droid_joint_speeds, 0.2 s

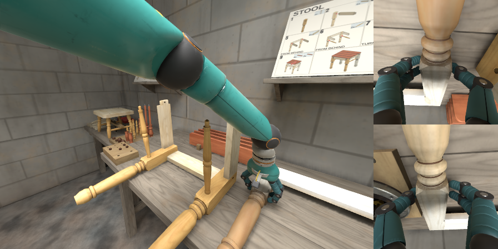R joints 82 22 -102 32 101 -45 -64, 659 -163 717, 29 2 -96, -6 100 1, 56, tips 0 -40 145, 12 33 146, -12 33 147. L joints 87 27 -115 47 102 -39 -45, 637 175 717, 28 2 -96, -6 100 0, 51, tips 0 34 145, 12 -34 147, -12 -34 147. Torso joints 476. Base. Head 46 16. Camera 173 67 1076, 67 69 -28, 72 -70 0

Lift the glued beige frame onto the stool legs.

[0.00, 0.00, 0.00, 0.00, 0.00, 0.00, 0.00, 0.59, 0.000, 0.001, 0.005, 0.000, -0.013, 0.000, 0.000, -0.013, 0.000, 0.00, 0.00, 0.00, 0.00, 0.00, 0.00, 0.00, 0.73, 0.000, -0.013, -0.002, 0.000, 0.007, 0.000, 0.000, 0.006, 0.000, 0.000, 0.000, 0.000, 0.00, 0.00, 0.00]
